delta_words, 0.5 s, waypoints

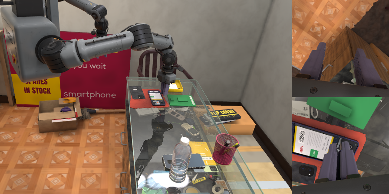R 168 699 1281, 0 100 0, 63 0 -78, 9. L -235 662 1649, 0 100 -1, 83 0 56, 50. Base. Camera 1723, 5 50 87, 100 -9 0

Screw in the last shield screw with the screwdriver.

R left 3 away 2 ccw 68 close 9 L right 0 B500500500
